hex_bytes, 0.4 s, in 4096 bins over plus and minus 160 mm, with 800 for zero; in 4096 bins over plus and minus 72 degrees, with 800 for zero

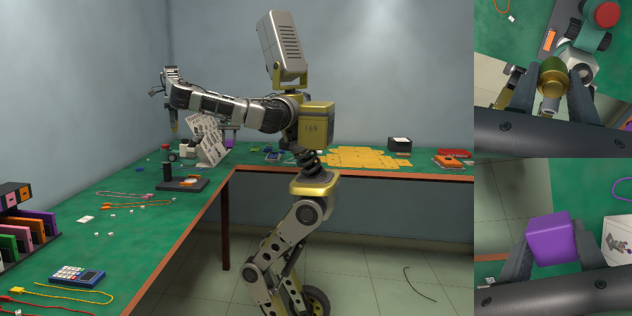R -44 391 1733, 0 100 0, -100 0 8, 41. L -267 244 1459, 0 100 0, 7 0 100, 30. Base. Camera 540, 0 26 97, 100 1 0

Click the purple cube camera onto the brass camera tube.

80780F803800800800B768067E27FF800800800FEE92F7F67A2
